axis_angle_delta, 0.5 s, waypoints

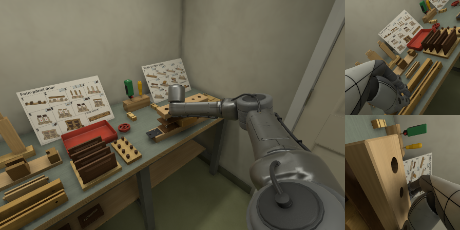R 749 -662 959, -1 -72 -69, 100 -6 4, 74, tips 11 6 134, 26 96 136, 7 96 136, -11 47 60. L 573 238 1053, 0 0 -100, -94 34 0, 0, tips 18 -45 134, 26 -55 135, 6 -53 135, -11 -45 65. Base. Head -40 31. Camera 125 -60 1422, 65 -55 -52, -64 -76 0

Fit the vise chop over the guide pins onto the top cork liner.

right position: 0.0 0.1 -1.9; rotation: 0.65 -0.08 -0.75 0.7; gripper: 5.9; thumb: 0.4 3.8 -0.6; index: -0.2 -1.9 -0.1; middle: 0.0 -1.9 -0.4; ring: 0.0 0.0 0.0
left position: 0.0 0.1 0.0; rotation: -0.98 -0.18 0.06 0.1; thumb: 0.0 -0.3 -0.1; index: -0.1 0.2 -0.1; middle: 0.0 0.0 0.0; ring: 0.0 0.0 0.0
base: 0.0 0.0 -0.1
head: -0.1 0.0
